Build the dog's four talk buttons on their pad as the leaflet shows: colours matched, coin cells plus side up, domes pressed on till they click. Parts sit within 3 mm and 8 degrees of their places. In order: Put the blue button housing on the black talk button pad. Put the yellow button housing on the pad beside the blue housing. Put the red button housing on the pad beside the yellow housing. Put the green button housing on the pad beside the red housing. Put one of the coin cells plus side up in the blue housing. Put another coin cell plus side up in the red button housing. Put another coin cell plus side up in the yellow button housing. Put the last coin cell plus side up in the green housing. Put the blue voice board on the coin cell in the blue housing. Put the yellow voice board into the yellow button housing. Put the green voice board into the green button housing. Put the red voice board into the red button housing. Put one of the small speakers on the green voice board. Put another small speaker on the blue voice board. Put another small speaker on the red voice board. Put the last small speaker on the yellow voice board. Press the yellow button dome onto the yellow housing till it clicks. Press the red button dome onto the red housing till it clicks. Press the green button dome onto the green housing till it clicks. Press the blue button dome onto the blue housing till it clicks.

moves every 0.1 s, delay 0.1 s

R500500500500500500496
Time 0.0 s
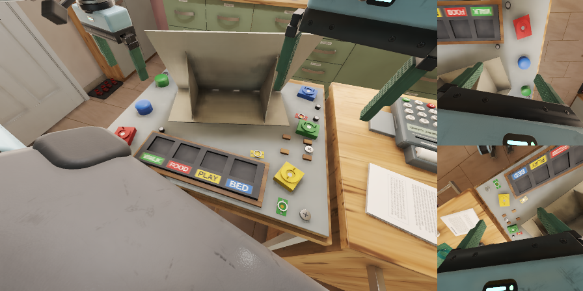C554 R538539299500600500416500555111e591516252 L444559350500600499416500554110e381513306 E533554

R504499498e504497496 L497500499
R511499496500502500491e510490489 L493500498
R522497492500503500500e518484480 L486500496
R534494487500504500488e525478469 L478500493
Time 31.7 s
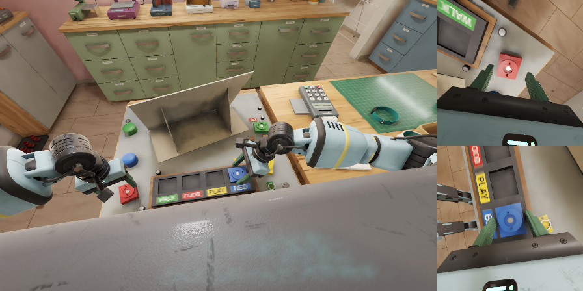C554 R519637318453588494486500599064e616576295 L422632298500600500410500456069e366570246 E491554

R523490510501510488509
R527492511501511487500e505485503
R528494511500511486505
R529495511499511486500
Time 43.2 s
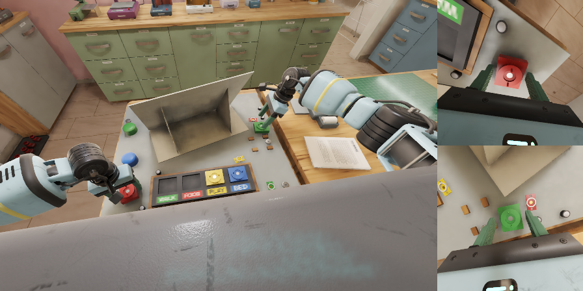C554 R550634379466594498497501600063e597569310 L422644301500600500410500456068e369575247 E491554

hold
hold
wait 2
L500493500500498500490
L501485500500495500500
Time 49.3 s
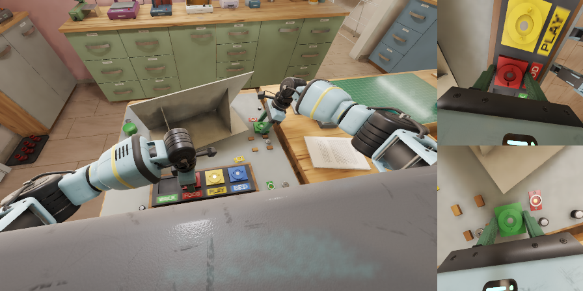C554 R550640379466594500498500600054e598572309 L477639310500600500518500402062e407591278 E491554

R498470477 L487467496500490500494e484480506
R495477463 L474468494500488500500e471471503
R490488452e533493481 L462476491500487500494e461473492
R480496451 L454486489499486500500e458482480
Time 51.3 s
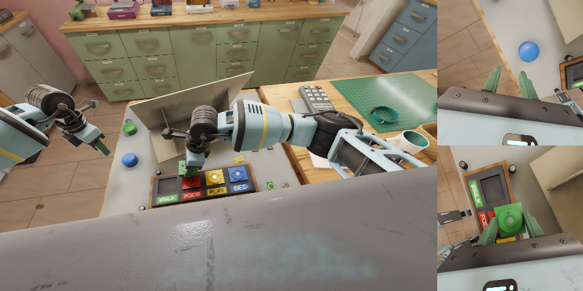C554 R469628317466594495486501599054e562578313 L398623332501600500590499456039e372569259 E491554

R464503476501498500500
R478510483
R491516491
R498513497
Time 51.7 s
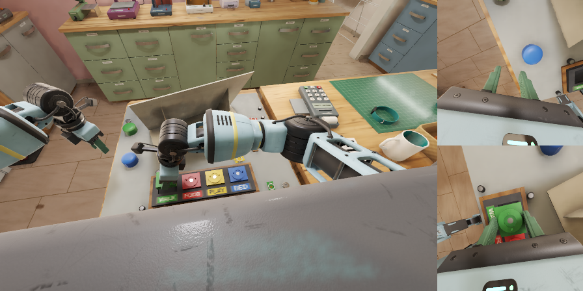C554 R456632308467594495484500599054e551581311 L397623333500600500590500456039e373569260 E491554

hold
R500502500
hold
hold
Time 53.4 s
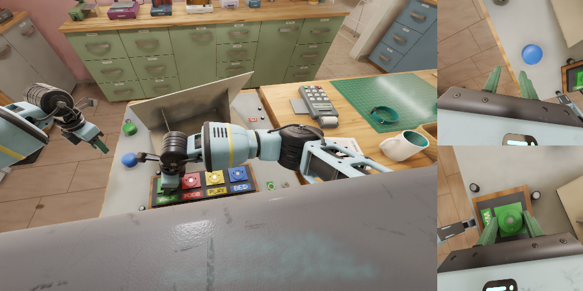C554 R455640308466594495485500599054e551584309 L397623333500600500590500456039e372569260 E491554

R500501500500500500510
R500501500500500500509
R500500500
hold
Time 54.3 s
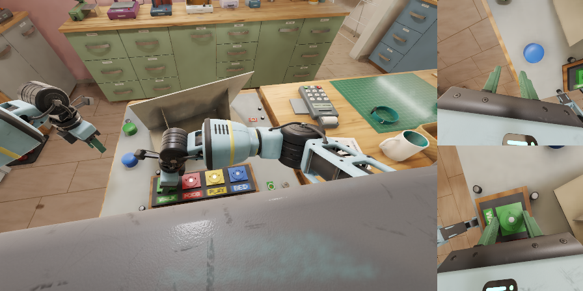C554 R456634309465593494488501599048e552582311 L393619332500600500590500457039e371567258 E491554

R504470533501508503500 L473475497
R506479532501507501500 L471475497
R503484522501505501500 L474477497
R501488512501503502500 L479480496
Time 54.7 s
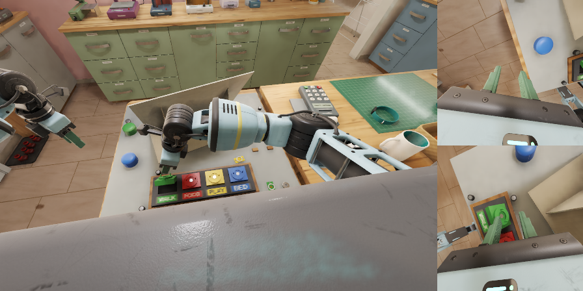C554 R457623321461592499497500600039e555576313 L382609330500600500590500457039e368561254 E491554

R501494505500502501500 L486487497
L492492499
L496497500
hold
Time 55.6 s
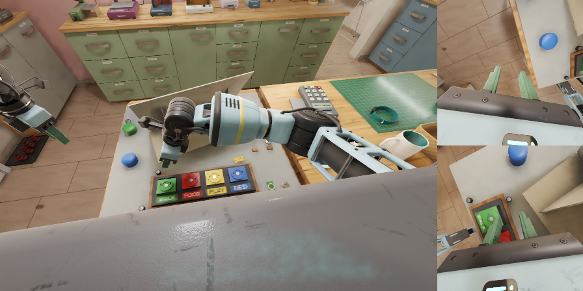C554 R457621323460592500499500600039e556576314 L377605330500600500590500457039e367559255 E491554

B501507467
B502508456
B503510447
B503512439
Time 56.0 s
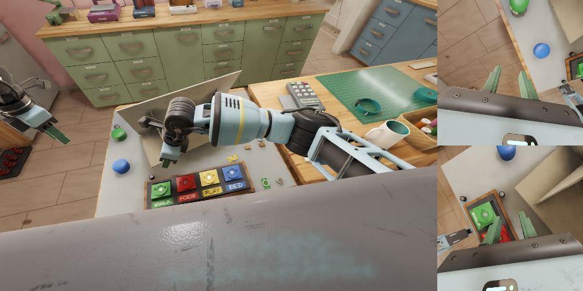C554 R457621323460592500499500600039e557576313 L377605330500600500590500457039e367560257 E491554

B503513433
B504514428
B504515425
B504515423
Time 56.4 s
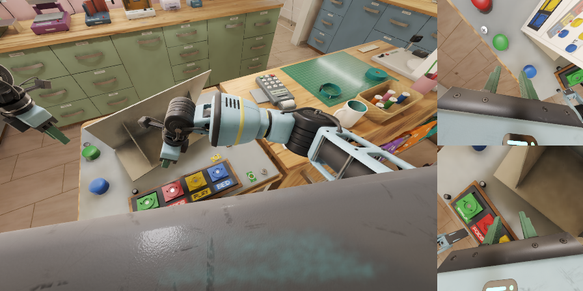C554 R457621323460592500499500600039e557576313 L377605330500600500590500457039e367559258 E491554

B504514424
B504514426
B503513430
B503512435
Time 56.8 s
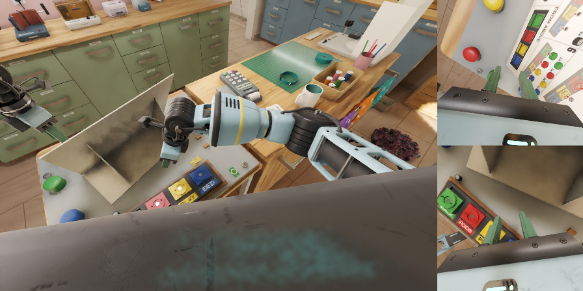C554 R457621323460592500499500600039e557576313 L377605330500600500590500457039e367559257 E491554

B503511443
B502510452
B502508461
B501505471
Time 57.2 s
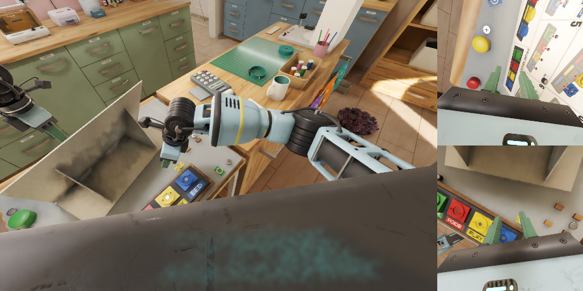C554 R457621322460592499499500600039e556576313 L377605330500600500590500457039e367559256 E491554

B501503483
hold
hold
L500500500
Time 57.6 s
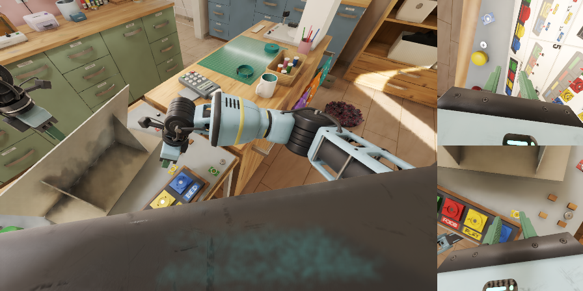C554 R457621322460592499499500600039e555576314 L377605330500600500590500457039e367559254 E491554

hold
hold
R500500501 L499501501
R501501506500501500500 L496504502502500499500
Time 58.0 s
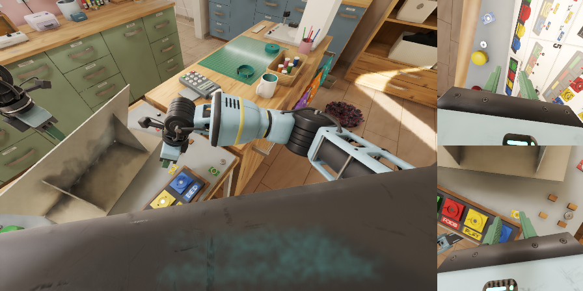C554 R457621323460592499499500600039e556576314 L377605330500600500590500457039e367560254 E491554

R502502512500502501500 L493509505504500498500
R503504523500504502500 L487517509508500496500
R505507533500507503500 L481524513512500495500
R506508541500508503500 L476529516514500494500
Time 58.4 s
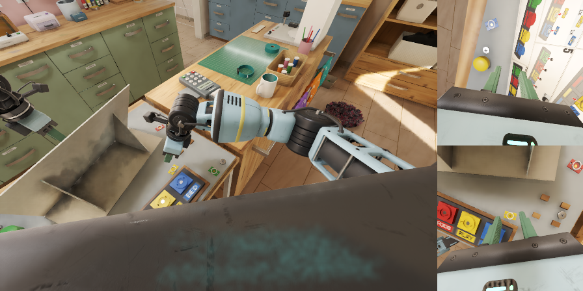C554 R459623332458591502506500600039e557576314 L372612334506599511590500457039e366562250 E491554

R507509546501509503500 L475532517515501493500
R507508548501509504500 L474533518516501493500
R507509547501509504500 L474532517516500493500
R507509544501509503500 L477527515514500494500
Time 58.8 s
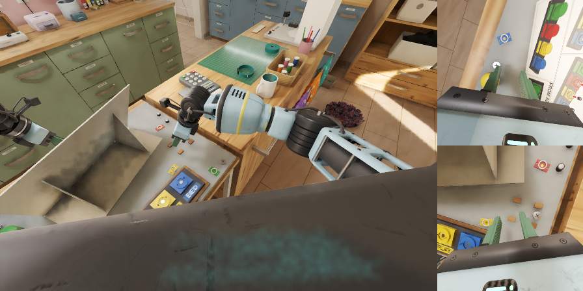C554 R462627353454588508519500598039e556576314 L361626341517593533590500456039e366568247 E491554

R506510538501508503500 L481522512511500495500
R503511527501505502500 L487515509508500497500
R502511516501504501500 L493510505505500498500
R501507507501502501500 L496505502
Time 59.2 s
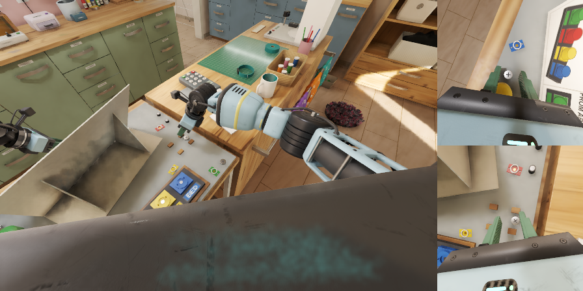C554 R464632365452587513528500596039e552577313 L355633345522587544590500456039e369573249 E491554

R500504502 L499502501501500500500
R500502500
hold
hold
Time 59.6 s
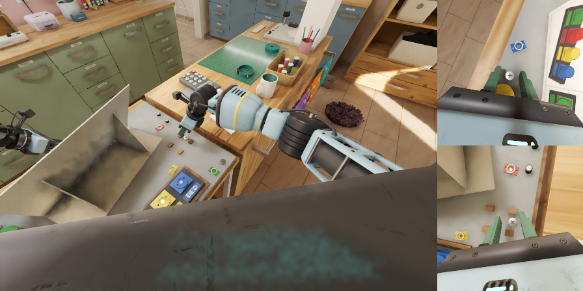C554 R464633366452587514528500596039e552577313 L354634345522587545590500456039e369573249 E491554

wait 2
R501505500
R501511499
R501517499
R501518500
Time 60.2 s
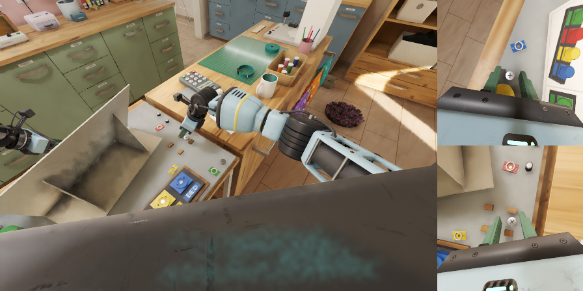C554 R464637365452587514528500596039e552579312 L354634345522587545590500456039e369573249 E491554

R501516500
R500513500 L500499500
R499508500
R500503500
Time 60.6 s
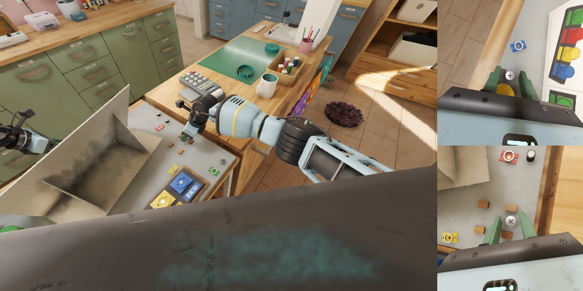C554 R465643365452587514528500596039e550581310 L354634345522587545590500456039e369573249 E491554

R500501500
R500501500500501500479
hold
R501500500500500500500
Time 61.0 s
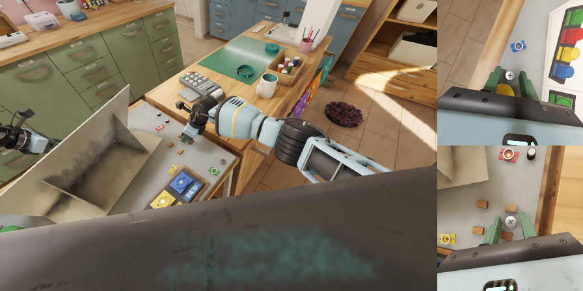C554 R465644365452587514528500596027e550582310 L354634345522587545590500456039e369573249 E491554

hold
hold
R499500500500500500492
hold
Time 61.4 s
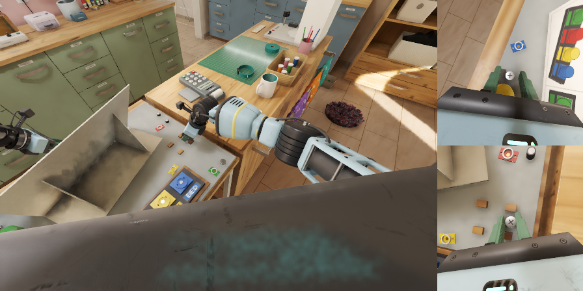C554 R465644366452587514528500596023e550582310 L354634345522587545590500456039e369573249 E491554

hold
hold
R500493499500498500500
R500485498500496500500
R501475494500492500500
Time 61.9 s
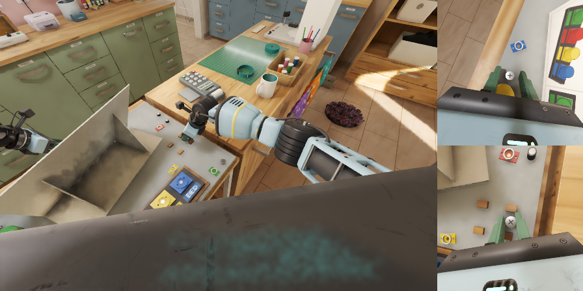C554 R465642365452587513526500596023e551580311 L354634345522587545590500456039e369573249 E491554

R501469486500487500500
R501470475500484500500
R501477464500482500500
R502487456499482500500
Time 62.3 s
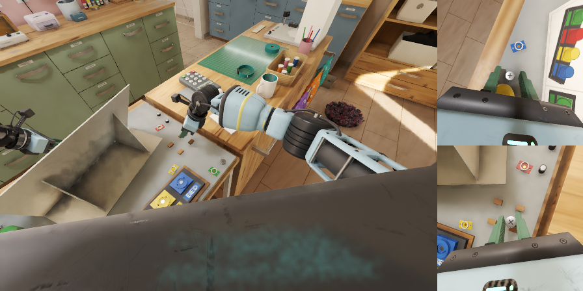C554 R465629357450587504507499600023e558577314 L354634345522587545590500456039e369573249 E491554

R502495453499482500500
R502499452499482500500
R502500452499482500500
R502500452500482500500
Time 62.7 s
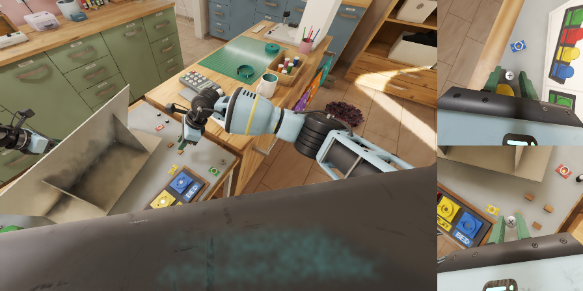C554 R466626337451586490479500598023e565579313 L354634345522587545590500456039e369573249 E491554

R503501452500482499500
R503502455499482500500
R502504459499484500500
R502507469500488500500
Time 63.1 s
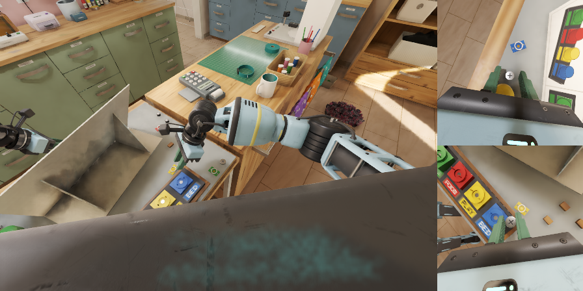C554 R467627316455587477454500589023e567581312 L354634345522587545590500456039e369573249 E491554

R501508480500491500500
R501507490
R500504497
hold
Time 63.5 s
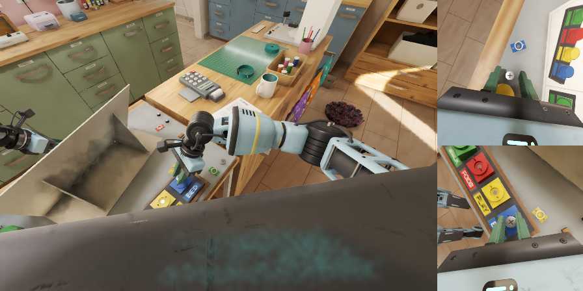C554 R467630309458587473445500583023e566583311 L354634345522587545590500456039e369573249 E491554

hold
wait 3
R499503500
R499507499
R499509499
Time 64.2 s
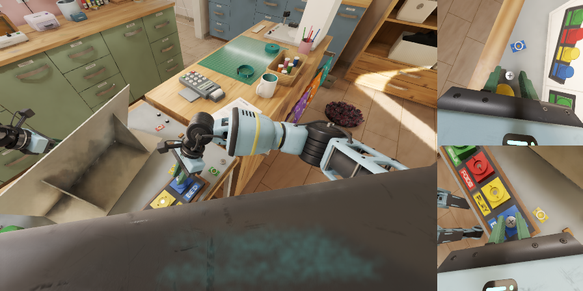C554 R467631309458587473445500583023e566584311 L354634345522587545590500456039e369573249 E491554

R500509500
R500508501
R500506500
R500504500
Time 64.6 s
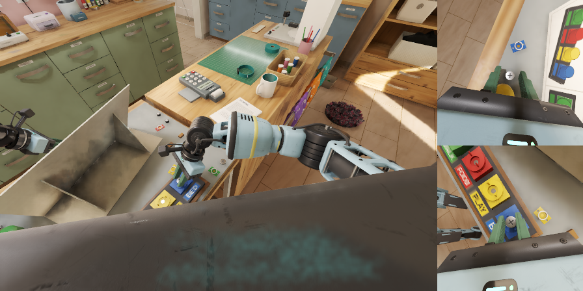C554 R467635309458587473445500583023e566585310 L354634345522587545590500456039e369573249 E491554

hold
R500501500
hold
hold
L502506499
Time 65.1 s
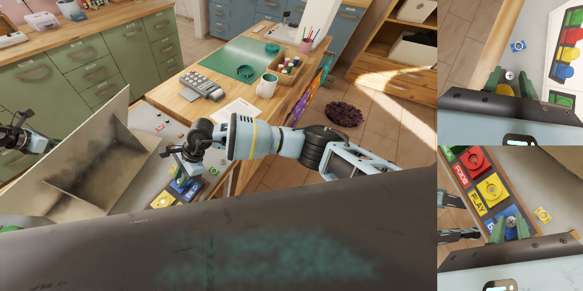C554 R467636309458587473445500583023e566585310 L354634345522587545590500456039e369573249 E491554

L504512499
L504516500
L502518500
L501517500
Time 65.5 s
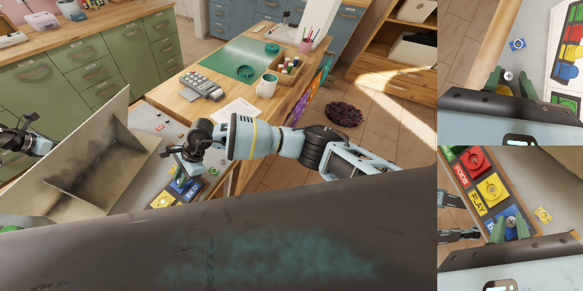C554 R467636309458587473445500583023e566585310 L356639345522587545590500456039e370576250 E491554

L500513500
L500508500
hold
L500501500
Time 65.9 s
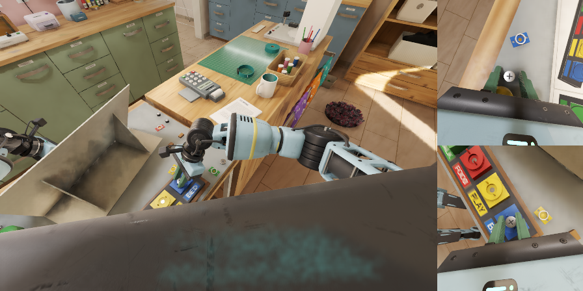C554 R467636309458587473445500583023e566585310 L356644345522587545590500456039e371577251 E491554

R500500500500500500510 L499501500500500500479
L500500500
hold
hold
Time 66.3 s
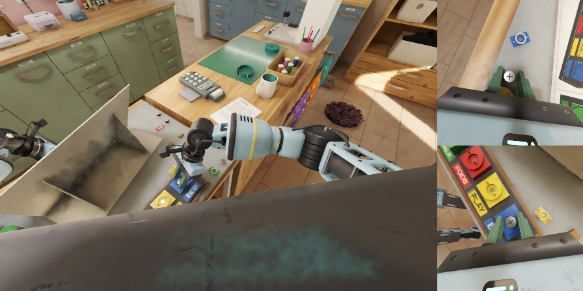C554 R467636309458587473445500583033e566585310 L356644345522587545590500456023e371577251 E491554

L500501500500500500492
hold
L500500500
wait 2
R501495500 L500494500499500500500
R502489500 L500486498497500501500
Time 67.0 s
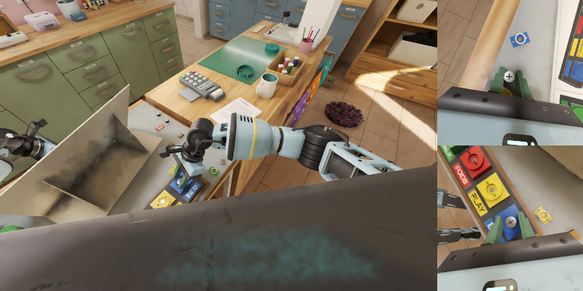C554 R467635309458587473445500583033e566585310 L356643345522587544590500456022e371577251 E491554

R507480502 L501475494493500503500
R512474504 L501467487489500506500
R518467506 L504466476486500507500
R523464507 L507470464484500507500
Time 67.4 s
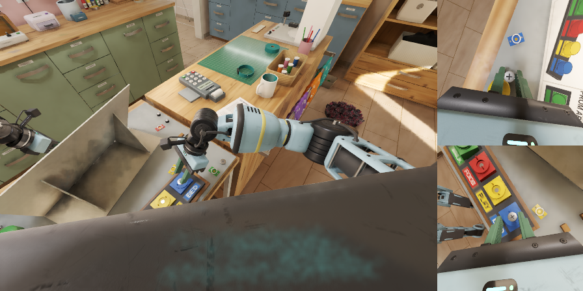C554 R472624310458587473445499583033e571580312 L357630339515594531590500456022e366569247 E491554

R524463508 L510479455483500508500
R522466507 L511487452484500507500
R519471506 L510492456486500506500
R515477505 L507495464488500505500
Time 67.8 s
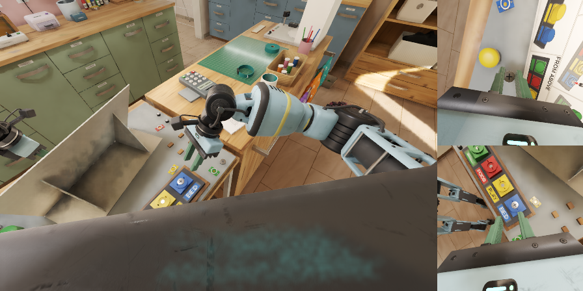C554 R482608314458587473445499584033e580573314 L361623320504600509590501456022e361562238 E491554

R510485503 L505497475491500503500
R506491502 L504498484494500502500
R503495501 L502499492
hold
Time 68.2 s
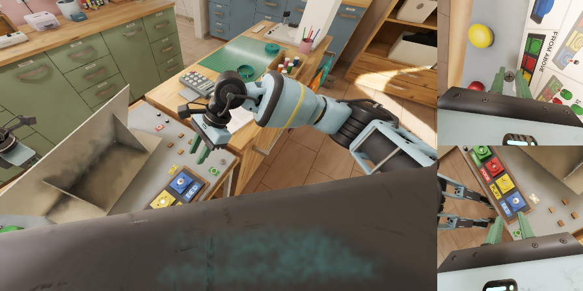C554 R485603314458587473445500583033e582570314 L363622312500600500590500456022e360560235 E491554

hold
hold
B498501505
B491504518
B481507536
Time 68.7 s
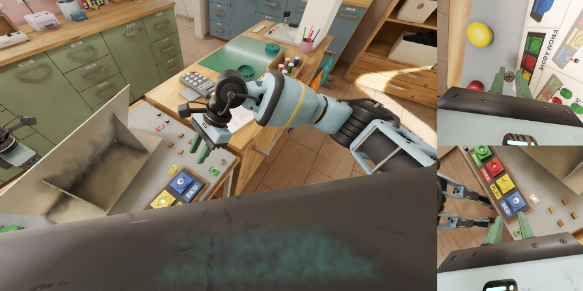C554 R485604314458586472445500583033e581570314 L363622311500600500590500456022e360560232 E491554

B473510550
B468512557
B469512557
B473510550
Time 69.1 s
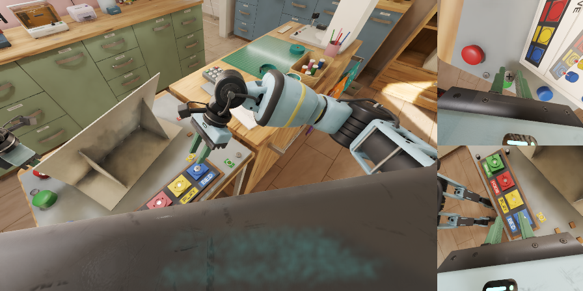C554 R485603314458587473445500583033e580570315 L363622312500600500590500456022e360560230 E491554

B481507536
B491503518
hold
hold
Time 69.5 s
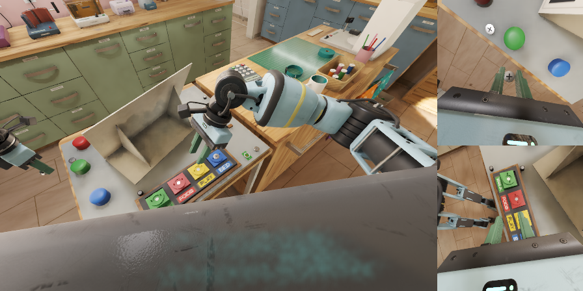C554 R485603315458587473445500583033e583570316 L363622312500600501590500456022e360560236 E491554

hold
hold
hold
hold
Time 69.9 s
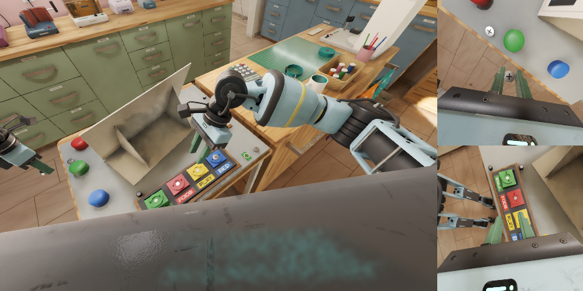C554 R485603314458587473445500583033e582570315 L363622312500600500590500456022e360560235 E491554

hold
R506503504501500499500 L505494501
R512507507502499497503 L510486502501500499500
R522512513503499495500 L517476504503501499500
